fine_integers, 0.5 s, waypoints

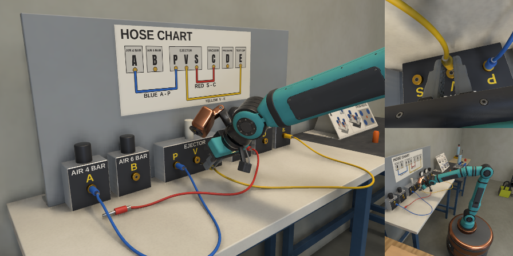R 678 94 54, 70 0 -71, 1 100 0, 14. Camera 50 640 350, 77 -59 -22, -61 -79 -2
67806,9420,5383,73,23614,3,1420

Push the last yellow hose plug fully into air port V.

70231,8849,5692,45,23723,-50,0
